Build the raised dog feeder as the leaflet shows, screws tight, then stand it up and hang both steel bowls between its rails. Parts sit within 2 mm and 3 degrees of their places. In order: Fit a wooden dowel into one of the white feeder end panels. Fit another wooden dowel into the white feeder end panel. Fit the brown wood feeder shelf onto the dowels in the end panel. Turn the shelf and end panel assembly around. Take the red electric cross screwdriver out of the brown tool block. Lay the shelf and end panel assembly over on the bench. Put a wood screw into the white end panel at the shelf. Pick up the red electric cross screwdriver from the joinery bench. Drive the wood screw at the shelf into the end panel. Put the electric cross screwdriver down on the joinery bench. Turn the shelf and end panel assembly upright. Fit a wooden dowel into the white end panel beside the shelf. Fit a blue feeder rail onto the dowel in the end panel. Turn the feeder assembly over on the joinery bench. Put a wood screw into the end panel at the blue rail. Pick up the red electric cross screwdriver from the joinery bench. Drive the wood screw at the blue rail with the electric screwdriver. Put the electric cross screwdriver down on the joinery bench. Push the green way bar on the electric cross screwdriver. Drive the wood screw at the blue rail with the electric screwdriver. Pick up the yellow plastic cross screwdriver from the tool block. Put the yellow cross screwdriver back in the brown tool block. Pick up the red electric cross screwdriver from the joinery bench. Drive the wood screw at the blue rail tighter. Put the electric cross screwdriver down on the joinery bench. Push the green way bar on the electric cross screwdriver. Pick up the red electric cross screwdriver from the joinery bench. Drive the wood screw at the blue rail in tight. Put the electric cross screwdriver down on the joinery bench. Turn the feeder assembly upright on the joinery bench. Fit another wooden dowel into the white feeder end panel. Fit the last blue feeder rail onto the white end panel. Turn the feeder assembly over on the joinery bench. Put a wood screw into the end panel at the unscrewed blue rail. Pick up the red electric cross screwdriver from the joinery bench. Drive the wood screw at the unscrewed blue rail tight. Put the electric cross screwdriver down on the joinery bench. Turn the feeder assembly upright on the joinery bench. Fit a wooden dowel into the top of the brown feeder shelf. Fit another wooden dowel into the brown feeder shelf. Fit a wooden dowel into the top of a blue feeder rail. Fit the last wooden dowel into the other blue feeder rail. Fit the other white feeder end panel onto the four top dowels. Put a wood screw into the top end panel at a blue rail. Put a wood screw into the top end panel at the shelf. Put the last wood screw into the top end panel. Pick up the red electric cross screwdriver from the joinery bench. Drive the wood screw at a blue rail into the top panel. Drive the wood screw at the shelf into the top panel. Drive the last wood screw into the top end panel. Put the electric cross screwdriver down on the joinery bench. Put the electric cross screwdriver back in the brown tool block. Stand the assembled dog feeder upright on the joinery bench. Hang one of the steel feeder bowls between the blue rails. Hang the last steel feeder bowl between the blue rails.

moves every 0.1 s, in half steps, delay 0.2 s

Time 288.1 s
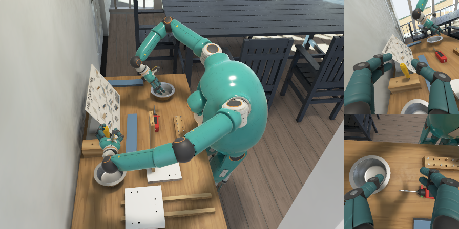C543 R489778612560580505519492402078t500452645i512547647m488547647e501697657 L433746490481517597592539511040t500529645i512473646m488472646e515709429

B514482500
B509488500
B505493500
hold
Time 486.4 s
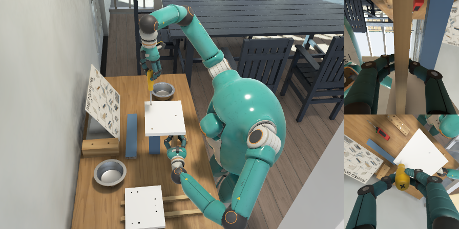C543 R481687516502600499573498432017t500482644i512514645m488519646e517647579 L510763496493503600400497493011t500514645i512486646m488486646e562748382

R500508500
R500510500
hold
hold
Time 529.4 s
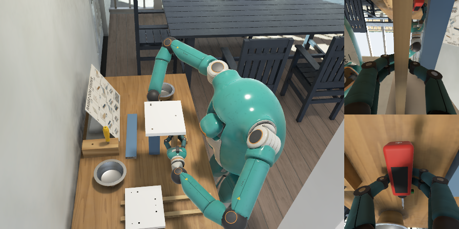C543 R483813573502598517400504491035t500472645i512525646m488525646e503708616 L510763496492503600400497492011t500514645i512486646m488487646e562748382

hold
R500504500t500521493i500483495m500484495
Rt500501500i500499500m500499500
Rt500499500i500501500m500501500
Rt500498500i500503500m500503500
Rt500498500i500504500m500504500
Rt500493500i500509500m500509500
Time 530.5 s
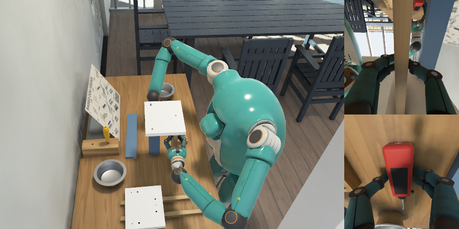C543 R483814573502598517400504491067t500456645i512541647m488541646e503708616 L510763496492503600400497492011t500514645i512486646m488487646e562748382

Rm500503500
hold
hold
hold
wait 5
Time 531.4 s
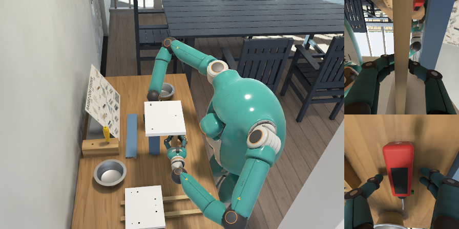C543 R483814573502598517400504491080t500451645i512547646m488548646e503708616 L510763496492503600400497492011t500514645i512486646m488487646e562748382

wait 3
R500500503497502500500
R500500510494506502500
R499498518490510503500
R497498527485514503500
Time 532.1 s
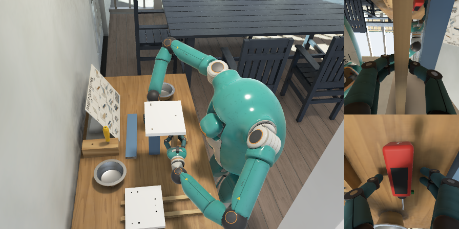C543 R483814573502599517400504491080t500451645i512547646m488548646e503708617 L510763496492503600400497493011t500514645i512486646m488487646e562748382

R496498532484516505500
R498498531485516503500
R498498524487514502500
R501500514491510502500
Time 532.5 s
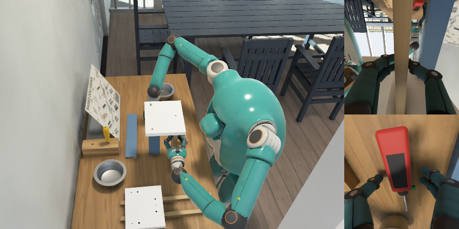C543 R482814578501600507400501501080t500451645i512547646m488548646e510706623 L510763496492503600400497493011t500514645i512486646m488487646e562748382

R500500507
hold
hold
hold
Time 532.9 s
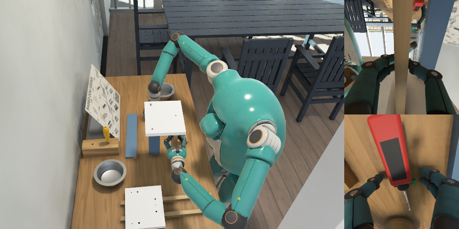C543 R482814582500600500400500508080t500451645i512547646m488548646e515705627 L510763496492503600400497492011t500514645i512486646m488487646e562748382

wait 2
R500498500
R502496499
hold
R500500500
hold
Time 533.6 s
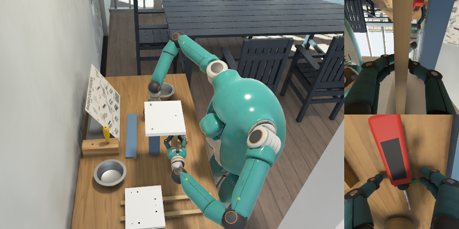C543 R482813582500600500400500508080t500451645i512547646m488548646e515704627 L510763496492503600400497493011t500514645i512486646m488487646e562748382

Rt500505500i500495500m500495500
R500498500t500513500i500487500m500487500
R500496497
Rt500510500i500488500m500488500
Rt500511500i500488500m500501500
Rt500512500i500489500m500502500
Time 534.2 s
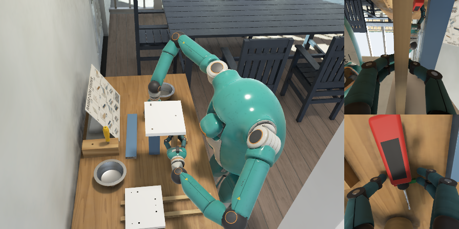C543 R482813581500600500400500508061t500460646i512538646m488539646e515704627 L510763496492503600400497493011t500514645i512486646m488487646e562748382

Rt500501500i500499500m500497500
Rt500508497i500496498m500488498
Rt500517494i500490497m500480497
Rt500523492i500486496m500479496
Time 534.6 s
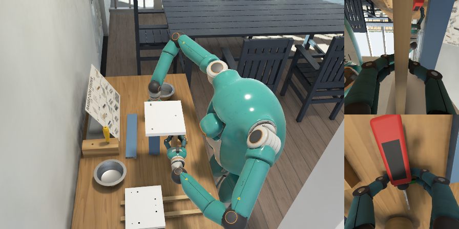C543 R482813581500600500400500508046t500469646i512527646m488539647e515704627 L510763496492503600400497492011t500514645i512486646m488487646e562748382

Rt500519493m500484496
Rt500523492i500481495m500480496
Rm500480495
hold
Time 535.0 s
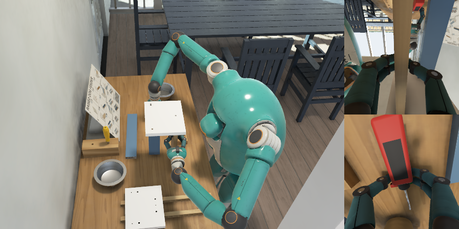C543 R482813581500600500400500508037t500473644i512526645m488529646e515704627 L510763496492503600400497492011t500514645i512486646m488487646e562748382

hold
hold
Rt500512497i500491498m500490498
Rt500501500i500499500m500500501
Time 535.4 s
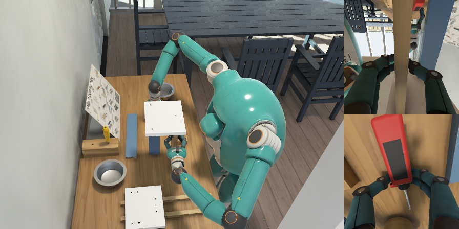C543 R482813581500600500400500508037t500473644i512525646m488529646e515704627 L510763496492503600400497493011t500514645i512486646m488487646e562748382

Rt500499500i500501500m500502500
Rt500498500i500503500m500503500
Rt500497500i500504500m500504500
Rt500492500i500510500m500507500
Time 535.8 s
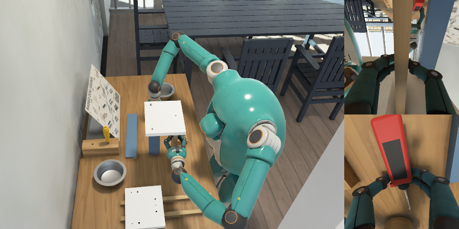C543 R482813581500600500400500508041t500470645i512526646m488530646e515704627 L510763496492503600400497492011t500514645i512486646m488487646e562748382

Rt500483500i500518500m500515500
Rt500484500i500518500m500514500
hold
Rt500495500i500506500m500505500
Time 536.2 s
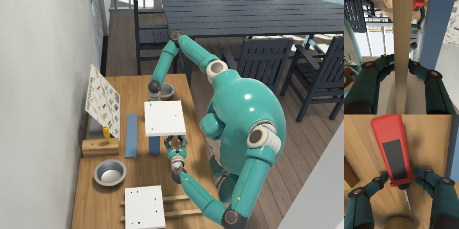C543 R482813581500600500400500508069t500456645i512542646m488543647e515704627 L510763496492503600400497492011t500514645i512486646m488487646e562748382

hold
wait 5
R500492500
R500480500
R500466500
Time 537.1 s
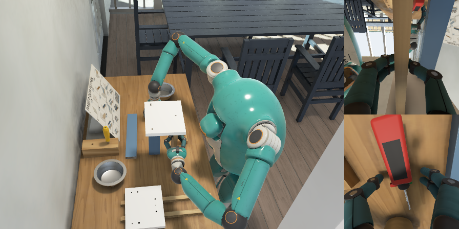C543 R482813581500600500400500508079t500451645i512548646m488548647e515704627 L510763496492503600400497492011t500514645i512486646m488487646e562748382

R501452502
R500450500
R502462499
R502478499
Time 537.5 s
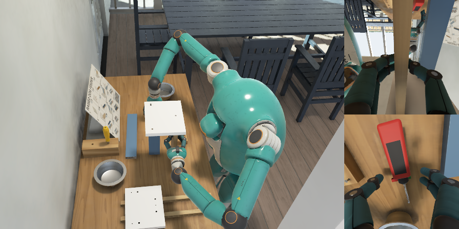C543 R482806581500600500400500508079t500451645i512548646m488548647e518701628 L510763496492503600400497493011t500514645i512486646m488487646e562748382

hold
hold
hold
R505498496498506494500
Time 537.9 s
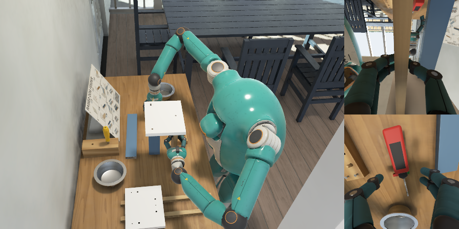C543 R482800581500600500400500508079t500451645i512548646m488548647e520699630 L510763496492503600400497492011t500514645i512486646m488487646e562748382

R512494489498514487500
R520490480499526478500
R527488473499534468500
R530486470498538464500e474498482
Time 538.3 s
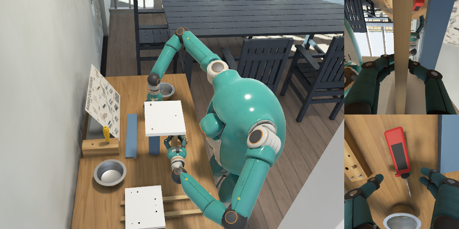C543 R483800580505600499401505513079t500451645i512548646m488548647e520699629 L510763496492503600400497492011t500514645i512486646m488487646e562748382

R532484469499542461500
R535484470499542461500
R536486468498542460500
R535486470497542462500
